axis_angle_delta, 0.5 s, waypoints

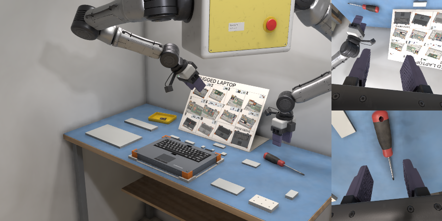R 182 -333 114, 2 1 -100, 33 -94 0, 52. L 303 3 355, 0 -65 -76, 98 14 -12, 52. Base. Camera -1161 608 829, 89 -29 -34, -31 -95 -1

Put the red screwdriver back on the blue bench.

done
